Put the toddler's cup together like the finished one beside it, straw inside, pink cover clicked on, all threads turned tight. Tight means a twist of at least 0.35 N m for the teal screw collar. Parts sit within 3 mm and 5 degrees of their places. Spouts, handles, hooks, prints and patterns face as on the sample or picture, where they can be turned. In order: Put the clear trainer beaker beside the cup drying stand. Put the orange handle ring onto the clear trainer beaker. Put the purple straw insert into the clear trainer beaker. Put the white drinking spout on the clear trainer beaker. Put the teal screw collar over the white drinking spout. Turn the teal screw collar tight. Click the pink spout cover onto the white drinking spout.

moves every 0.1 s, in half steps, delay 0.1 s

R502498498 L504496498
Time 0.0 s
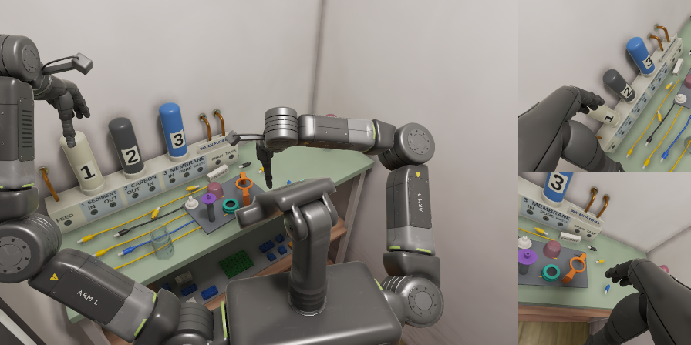C541 R502648423501600500483500599096t515488623i521606624m504606625r487607622l472604602e583620407 L400602406500600500517500401096t515512623i521394624m504394625r487393622l472396602e401615336

R502490496 L504490496e496502510
R504474494502500500500e498486498 L504474492e495500526
R504456494e498472494 L504456490502500500500e498488536
R504446496e496464490 L504444492e505470532
R504442498e497458488 L504442496e511456518
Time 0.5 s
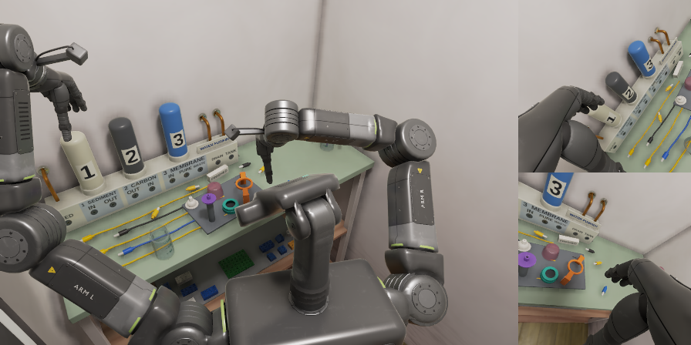C541 R502642423501600501483499599096t515488623i521606624m504606625r487607622l472604602e582617407 L400595405500600501517501401096t515512623i521394624m504394625r487393622l472396602e401614340

R504448498e498458490 L504448500e510452508
R502454500e498460492 L502454504e508456504
R500464502e498464494 L500462504e504462502
R500476504e500472496 L502474506e496470498
R502490504498500500500 L502490504498500500500e494486498
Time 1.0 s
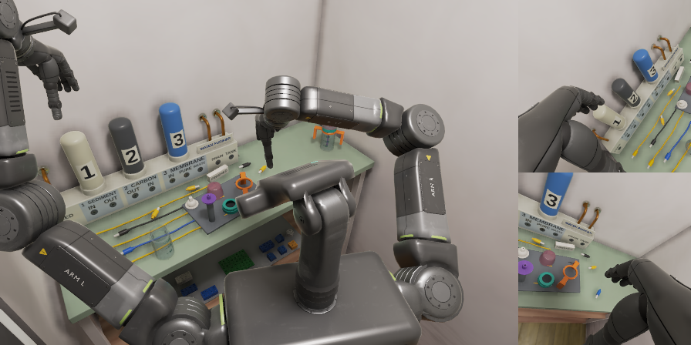C541 R502630423501600501483499599096t515488623i521606624m504606625r487607622l472604602e582606404 L400584405500600500517500401096t515512623i521394624m504394625r487393622l472396602e403603343

L502498502
R504500500
hold
hold
hold
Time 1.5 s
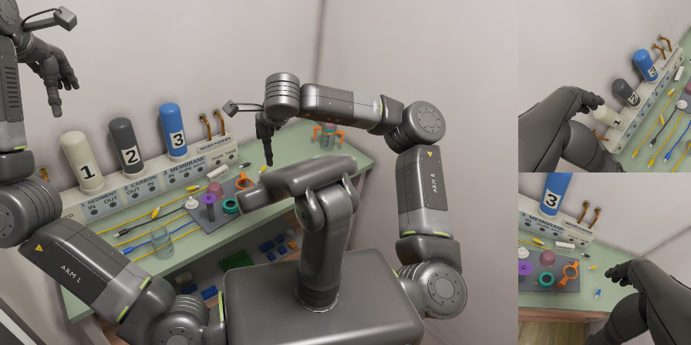C541 R502630424501600500483500599096t515488623i521606624m504606625r487607622l472604602e582605404 L400584406501600499517499401096t515512623i521394624m504394625r487393622l472396602e403601343

R502496496 B503496496
B511488486
L508496502500500502500 B520477474
B528467464
B534459456
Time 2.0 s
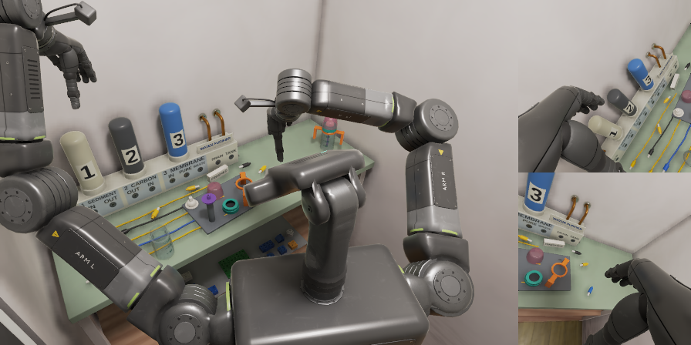C541 R512629429501600501488500599096t515488623i521606624m504606625r487607622l472604602e590604406 L410584417501600500511500401096t515512623i521394624m504394625r487393622l472396602e408601353

B537455452
B539453450
B536457454
B531463459
B524471468
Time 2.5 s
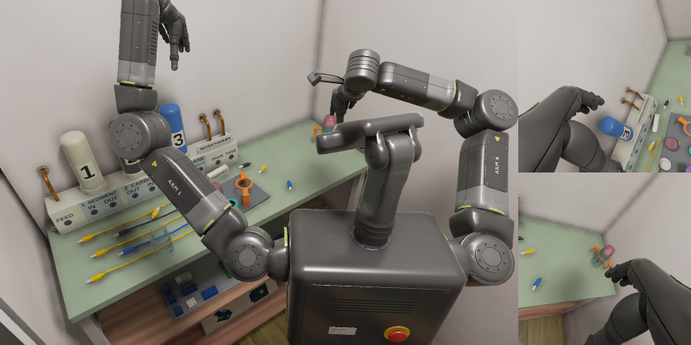C541 R556630454500600499506501600096t515488623i521606624m504606625r487607622l472604602e626604416 L453584461499600499493499400096t515512623i521394624m504394625r487393622l472396602e437601394

B516481479
B507491490
L492498494
hold
hold
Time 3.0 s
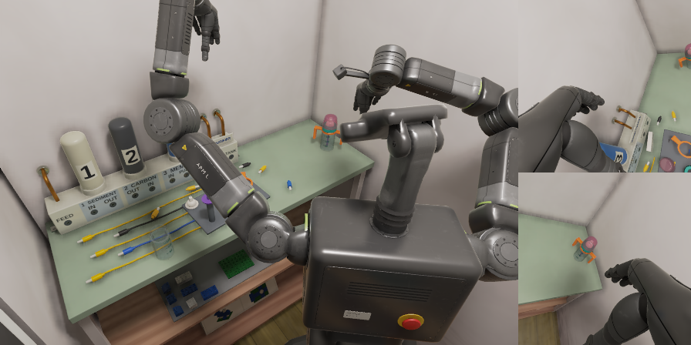C541 R569630458500600500512500599096t515488623i521606624m504606625r487607622l472604602e640604417 L466583469500600500488500401096t515512623i521394624m504394625r487393622l472396602e450601409

hold
hold
hold
hold
hold
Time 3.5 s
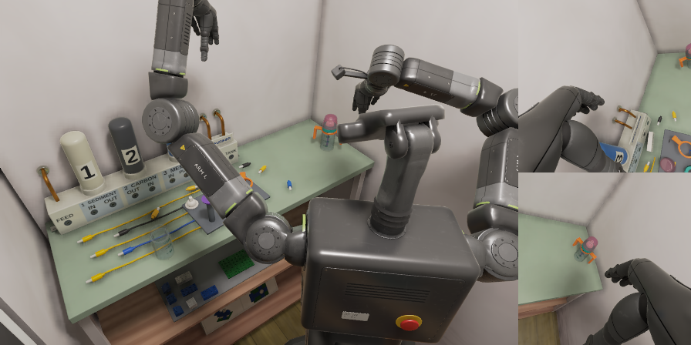C541 R569630458501600499512500599096t515488623i521606624m504606625r487607622l472604602e640605417 L467584470500600500488500401096t515512623i521394624m504394625r487393622l472396602e451601409

hold
hold
hold
Lr500501500
Li501500500m501500500r500518501l500505503
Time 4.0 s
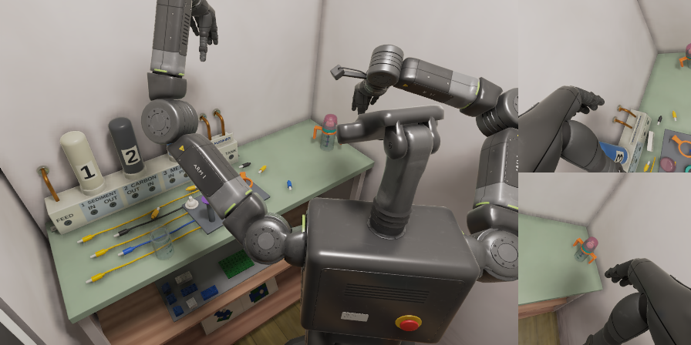C541 R568630458501600500512500599096t515488623i521606624m504606625r487607622l472604602e640604417 L466584470500600500488500401096t515512623i521394624m504394625r487393622l472396602e451601409

Li502500500r500547490l503533506
Lm502500500r502563461l507560489
Li502500500r503545449l507558460
Lr502519457l502530454
Ll501506469
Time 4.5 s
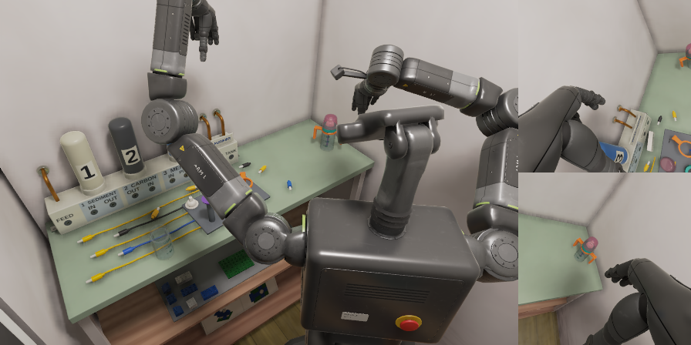C541 R568630458501600500512500599096t515488623i521606624m504606625r487607622l472604602e640604417 L466584470500600500488500401096t515512623i523395624m506394625r490459579l478462580e451601409

Ll501499491
L502500496t500498501i500505501m500502500r500500497l501500496
L493518482500494500500t500493501i500511501m500508500
L482542467500488500500t500489501i500514501m500512500e449542474
L472566449500480500500t500488501i500512500m500512500e430560457
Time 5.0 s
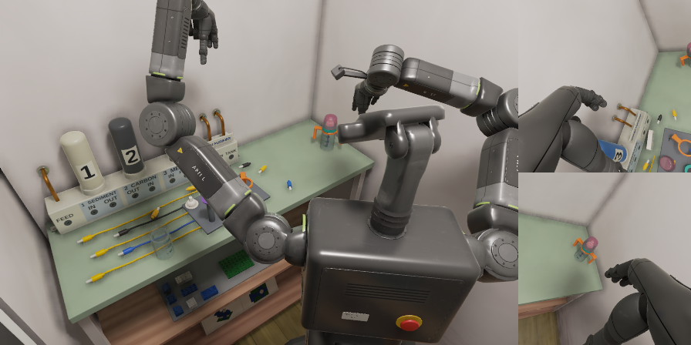C541 R569630458501600500512500599096t515488623i521606624m504606625r487607622l472604602e640604417 L465586468500600500491500400092t515508624i524403626m506399625r490460566l479461560e449602408

L465582438500476500500t500488500i500510500m500512500e423572445
L463590434500474500500t500490500i500504500m500510500e427580437
L465592432500474500500t500495500i500503500m500505500e435580431
L465592434500474500500t500497500m500501500e447578432
L465588436498476500500t500490500i500506500m500504500r500499499l500499498e455576428
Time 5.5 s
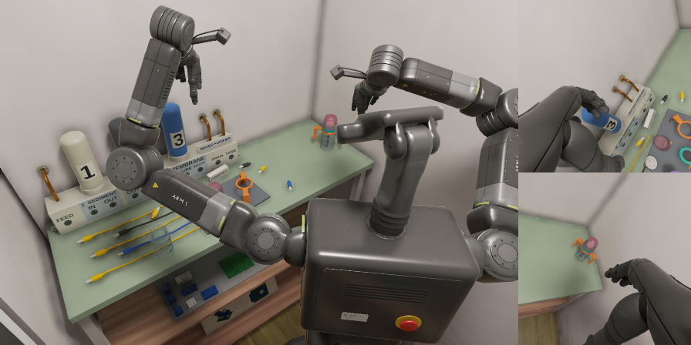C541 R568630458501600500511500599096t515488623i521606624m504606625r487607622l472604602e640604417 L455609453500600501512501401064t515493624i524414626m506414625r490460566l479461560e431621394

L474568449498482500500t500499500i500501500m500501500r500499500l500499500e469558443
L484544465500488500500t500492500i500504500m500506500r500500499l500500499e482540461
L491530476500490500500t500503500i500498500m500499500r500500501l500501501e489530470
L489526480498492500500t500503500e493524474
L489526480498492500500r500500501e493526474
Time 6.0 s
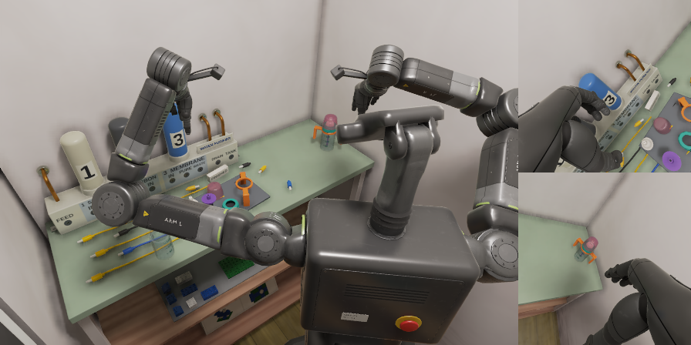C541 R568630458501600500512500599096t515488623i521606624m504606625r487607622l472604602e640604417 L450624443500600500526501403056t515488625i524417626m506417625r490460565l478461559e424634381

L489528480500492500500e493530478
L493520486e495524486
L498508494e498512494
Le500504498
hold
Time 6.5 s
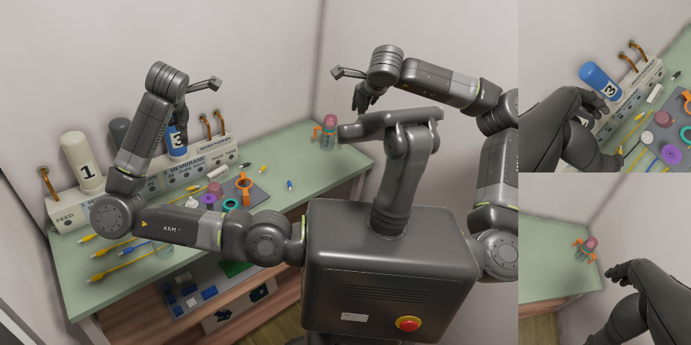C541 R568630458501600500512500599096t515488623i521606624m504606625r487607622l472604602e640604417 L447629439500600500530500405061t515491625i524416626m506415625r490460566l478461560e422639377

hold
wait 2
L502498498500498500500
L500502494500500500500
L493520482500512500500
L485542469500526500500
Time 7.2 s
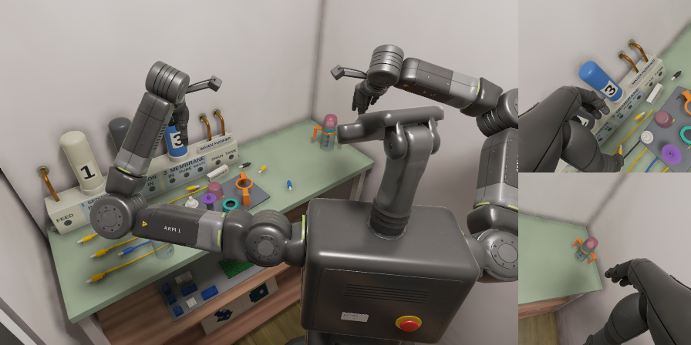C541 R568630458501600500512500599096t515488623i521606624m504606625r487607622l472604602e640604417 L447629439500600500531500405061t515491625i524416626m506415625r490460566l478461560e422640377

L474564453500538500500e495580438
L469576443500546500500e502584414
L465584438500552500500e509580391
L467584437500552500500e519566385
L467586437500554500500e527552383
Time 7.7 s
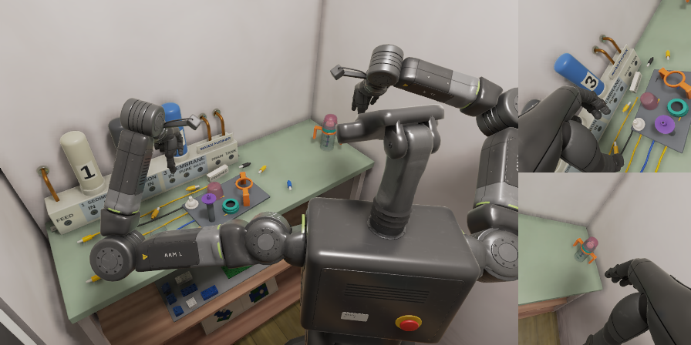C541 R568630458501600500511500599096t515488623i521606624m504606625r487607622l472604602e640604417 L440646428500600500497500400061t515491625i524416626m506415625r490460566l478461560e422658360

L467584439500554500500e531532392
L465584440500552502500
L467582443500550502500e531526433
L472574449500546500500e527516445
L476564457500540500500e522508457
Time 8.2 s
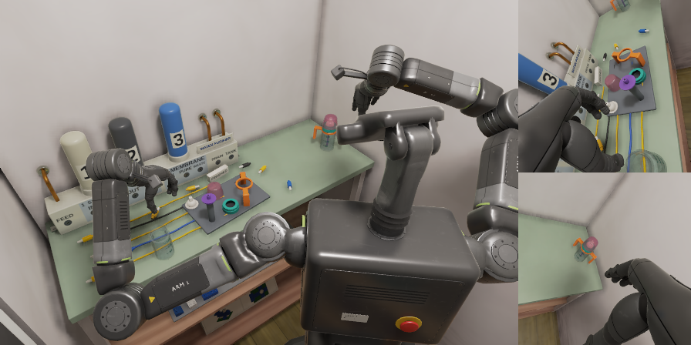C541 R568630458501600500512500599096t515488623i521606624m504606625r487607622l472604602e640605417 L431668412500600500453500412061t515491625i524416626m506415625r490460566l478461560e430669335

L482552467500530500500e516500465
L487542477500520500500e511492473
L493522488498510502500e505492484
L500506498e500496498
L502498502500502500500e500498498
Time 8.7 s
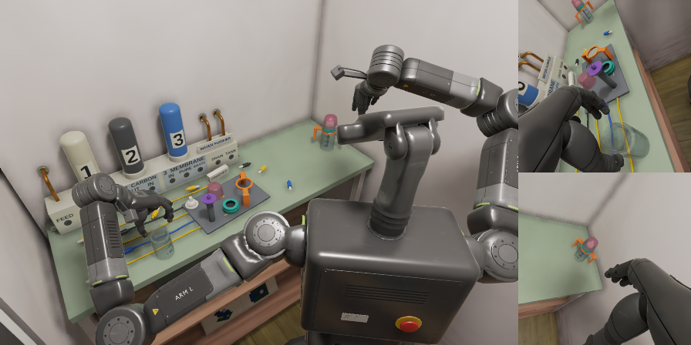C541 R568630458501600500512500599096t515488623i521606624m504606625r487607622l472604602e640604417 L427681404500600500434500425061t515491625i524416626m506415625r490460566l478461560e434669326

Le500498498
L502498502500500500500
Lt500499500m500501500
L502508502
L502524504t500490499i500504499m500505499r500500499l501499499
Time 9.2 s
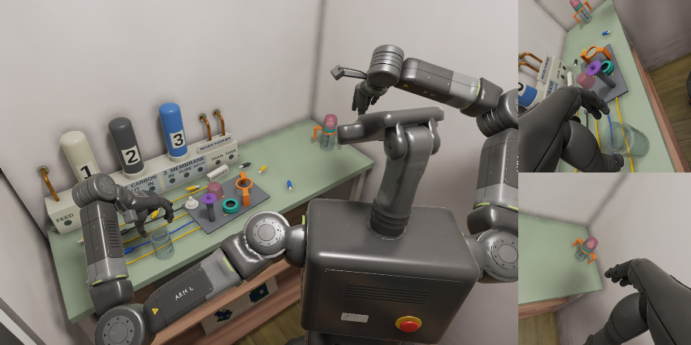C541 R568630458501600500512500599096t515488623i521606624m504606625r487607622l472604602e640605417 L427681404500600500433500426061t515491625i524416626m506415625r490460566l478461560e434668326

L500534504t500498500i500502500m500503500r500500501l501500500
L500534504t500492500i500504500m500504500r500500499l500500499
L502522502t500502500i500501500m500500501r500500501l500500501
hold
hold
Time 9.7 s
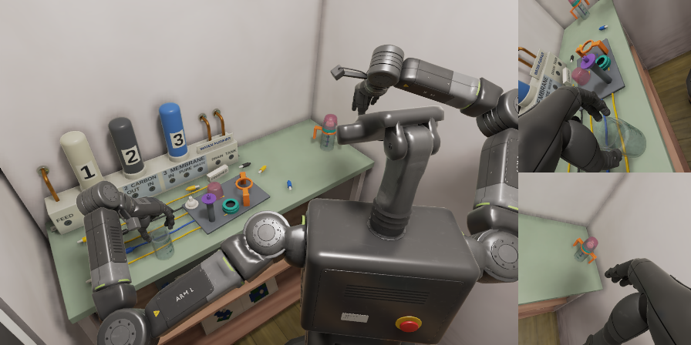C541 R568630458501600500512500599096t515488623i521606624m504606625r487607622l472604602e640605417 L426689405500600500433500425049t515484624i524420625m506420625r490460566l479461559e435670324

hold
hold
Ll500500499
hold
L504496502
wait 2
L502496502
hold
Lt500499500i500501500m500501499
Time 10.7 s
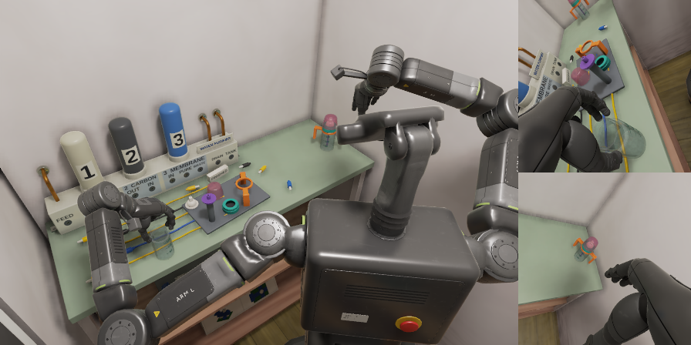C541 R568630458501600500512500599096t515488623i521606624m504606625r487607622l472604602e640605417 L427688405500600500433500425053t515487624i524419625m506419626r490460567l478461559e435670324

Lt500494500i500506500m500507499
Lt500489500i500511500m500511500
Lt500496500i500502500m500502500r500500499
Lt500493499i500502500m500501499r500500497l501500498
Lt501490498i499501499m500502498
Li499503500m500504499r500500497l501499497
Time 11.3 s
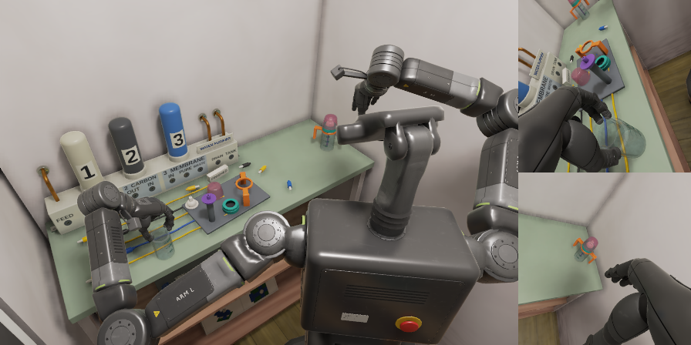C541 R568630458501600500512500599096t515488623i521606624m504606625r487607622l472604602e640605417 L427688405500600500433500425042t515481624i524425625m506424625r490460566l479461559e435670324

L502484502t500491499i499506499m500507499r500500497
L502460502r500500497l501500498e491494512
L502430502t500491499m500507499r500500497l500500498e483486523
L502404502r500500497l500500498e477458519
L504390500e475434515
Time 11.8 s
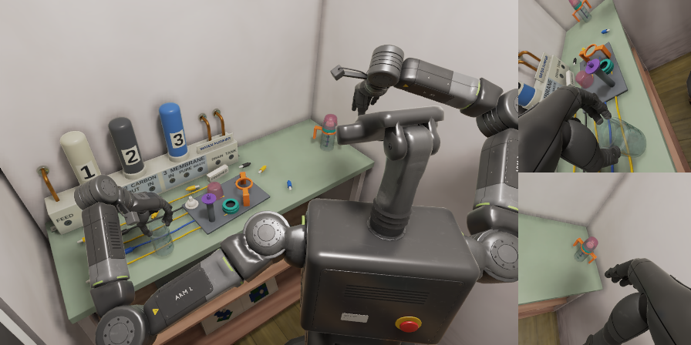C541 R568630458501600500512500599096t515488623i521606624m504606625r487607622l472604602e640605417 L427681405500600500433500425040t515480624i523426625m506426625r490460561l479460555e434668327

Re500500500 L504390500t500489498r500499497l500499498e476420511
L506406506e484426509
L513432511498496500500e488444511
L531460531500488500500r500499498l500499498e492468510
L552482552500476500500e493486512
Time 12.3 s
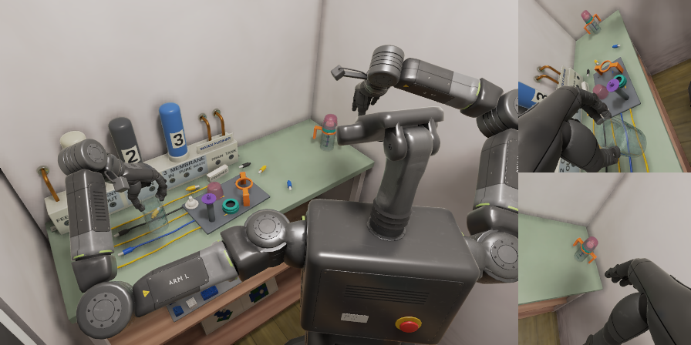C541 R569630458501600500512500599096t515488623i521606624m504606625r487607622l472604602e640605417 L428658406500600500434500425039t515480624i523426625m506425625r490459558l479459552e429651330

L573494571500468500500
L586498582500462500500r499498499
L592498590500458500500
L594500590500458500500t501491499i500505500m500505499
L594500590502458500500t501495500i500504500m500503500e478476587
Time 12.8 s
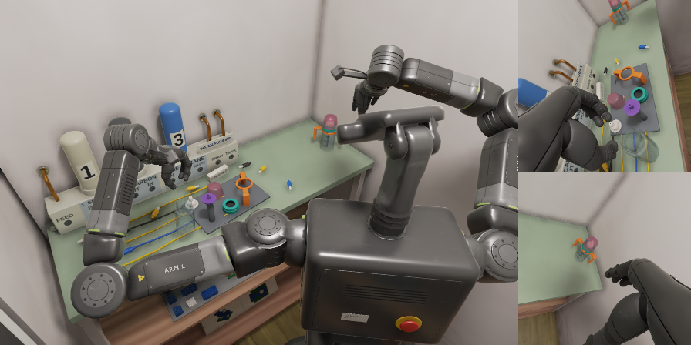C541 R568630458501600500512500599096t515488623i521606624m504606625r487607622l472604602e640604417 L445655423500600499458499409026t515471623i523430624m506430624r490457556l478458551e425646337

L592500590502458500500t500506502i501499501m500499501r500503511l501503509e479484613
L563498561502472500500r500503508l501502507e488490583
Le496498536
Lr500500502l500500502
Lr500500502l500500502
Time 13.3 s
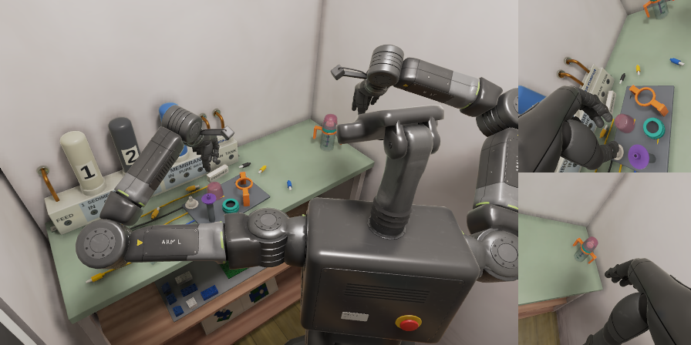C541 R569630458501600500512500599096t515488623i521606624m504606625r487607622l472604602e640604417 L462656440500600499483499401029t515475624i524431625m506431625r490460564l479461558e421642357

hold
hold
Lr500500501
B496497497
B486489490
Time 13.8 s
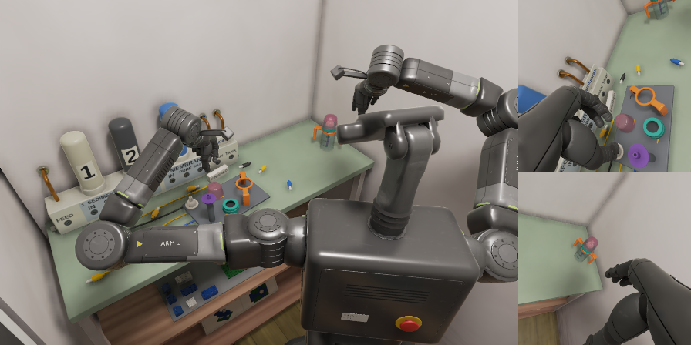C541 R568630458501600500512500599096t515488623i521606624m504606625r487607622l472604602e640604417 L462656440500600500483500401030t515475624i524430625m506430625r490460566l479461560e421642357

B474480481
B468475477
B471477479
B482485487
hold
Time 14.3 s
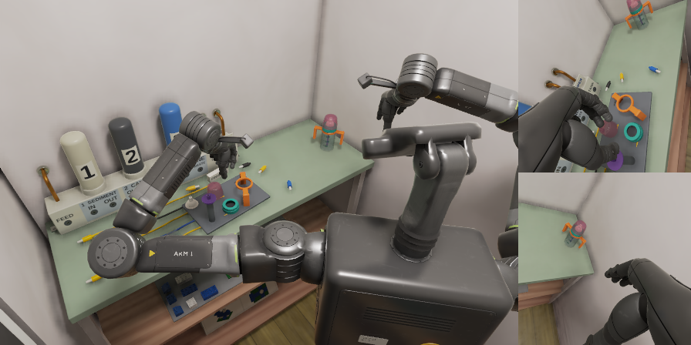C541 R585629442500600500518500598096t515488623i521606624m504606625r487607622l472604602e653604397 L477655430499600500477500403030t515476624i524430625m506430625r490460566l479461560e430642352

hold
hold
hold
hold
hold
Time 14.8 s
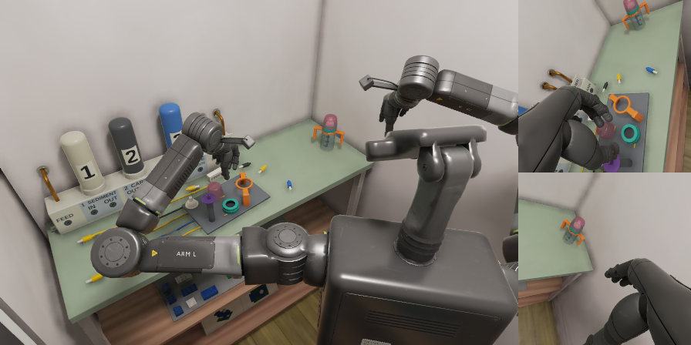C541 R584630443501600499518501598096t515488623i521606624m504606625r487607622l472604602e653604396 L477657433500600499476499403030t515476624i524430625m506430625r490460566l479461560e431642351

hold
hold
hold
hold
hold
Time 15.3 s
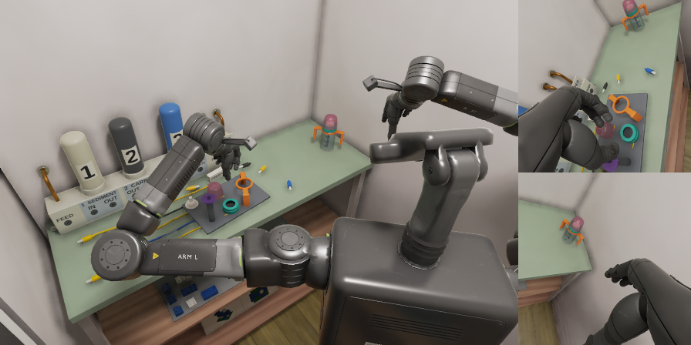C541 R585630442501600500519500598096t515488623i521606624m504606625r487607622l472604602e654604396 L478656431500600500476500403030t515476624i524430625m506430625r490460566l479461560e431642351

L483508487498490494500t500505500i500495500m500495500
L459522476495478488500t500511500i500489500m500489500
L434536465493466482500t500516500i500485500m500485500
L422544460491458478500t500518500i500483500m500483500
L414548454493454474500t500513500i500488500m500488500e525508397
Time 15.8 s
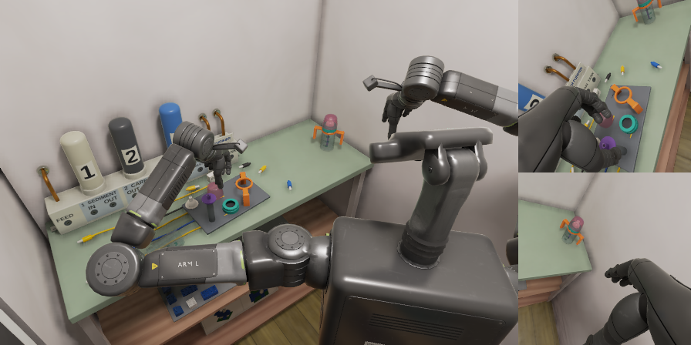C541 R585630442501600500519500598096t515488623i521606624m504606625r487607622l472604602e654604396 L470660427507600497489498401050t515485625i524420625m506420625r490460566l479461560e432642340

L412550452495454474500e530518405
L412550452497454474500
L412552452499452474500
L414552452501452474500
L414552450503454474500
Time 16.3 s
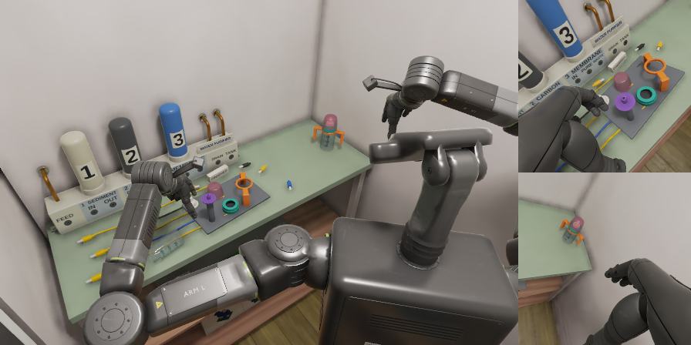C541 R585630441501600500519500598096t515488623i521606624m504606625r487607622l472604602e654604396 L448674415532595501529492405074t515498625i524409625m506409625r490460566l479461560e440645315

L414550452505454476500
L418548454505456478500e532532456
L428544457507460480500
L438540463507464482500
L453536472505472486500
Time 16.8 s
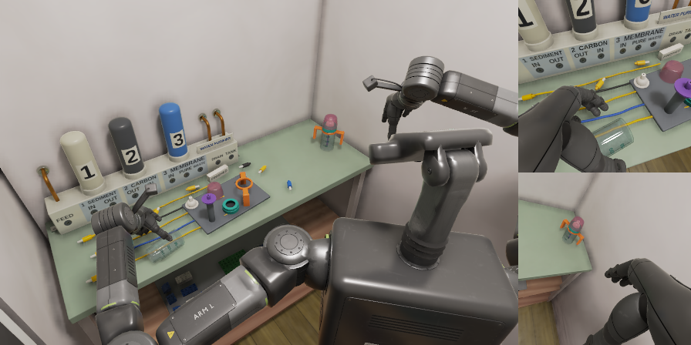C541 R585630441501600500519500598096t515488623i521606624m504606625r487607622l472604602e654605396 L428686404548585521561485422075t515498625i524409625m506409625r490460566l479461560e449652302

L467532481504482492500
L484520491502490496500
hold
hold
hold
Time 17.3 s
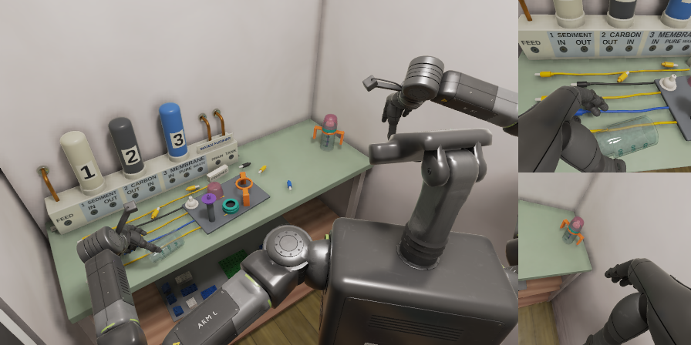C541 R585630441501600500519500598096t515488623i521606624m504606625r487607622l472604602e654605396 L420693399550580532571482432075t515498625i524409625m506409625r490460566l479461560e452656299

hold
L506516504t500498500i500503500m500503500
L510534506500502502500i500501500m500502500
L514542507t500493500i500503500m500504500r500500498l500500499
L519540511t500501500i499500500m501500500r501500500l501500500
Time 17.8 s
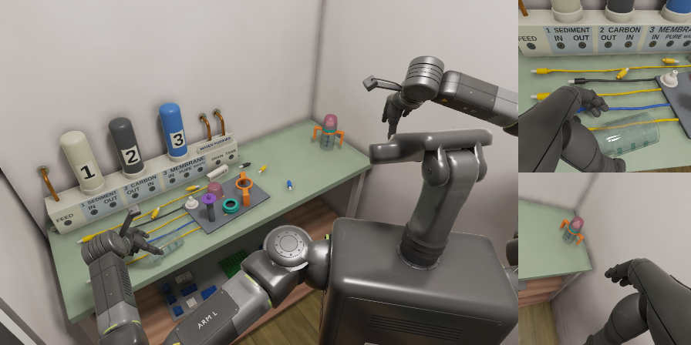C541 R585630441501600500519500598096t515488623i521606624m504606625r487607622l472604602e654605396 L421698400550581531570483431071t515497625i524410625m506411625r490460566l479461560e452657299

L521536511t500496500i500503500m500503500r500500499
L519528511t500501500i500501500m500500501r500500501l500500501
L510514508
Lm500499500
L502498502
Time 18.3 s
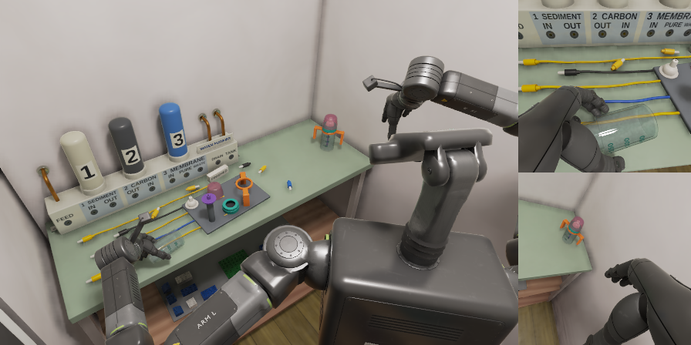C541 R585630441501600500519500598096t515488623i521606624m504606625r487607622l472604602e654605396 L424705402550581531570483431067t515494625i524412625m506412626r490460566l478461560e452660299

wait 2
Lt500495500i500505500m500506500
Lt500490500i500511500m500511500
Lt500489500i500511500m500511500
Lt500496500i500505500m500505500
Lt500497500
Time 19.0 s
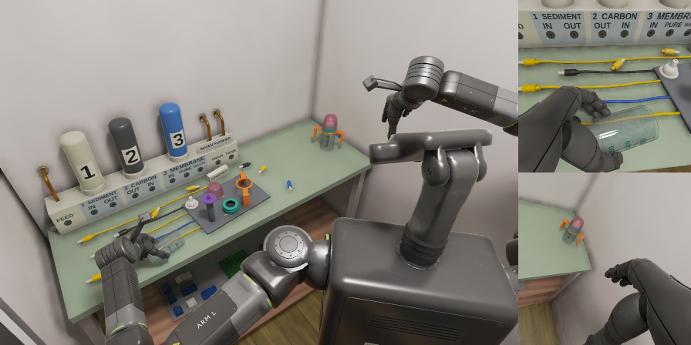C541 R585630441501600500519500598096t515488623i521606624m504606625r487607622l472604602e654605396 L424705402550581531570483431052t515488625i524421626m506421626r490460566l478461560e452660299

Lt501485498i499506499m500506498r500500498l501500498
Lt502474495i499512498m500511497r500500497
Lt502471494i499514498m500513496l501500497
Lt502470493i499516497m500516496r500500497
Li499517497r500500497l501500497
L502486502r500500497e500502500
L504466502t502473494i498515497m499515496r500500497l500500498e498496502
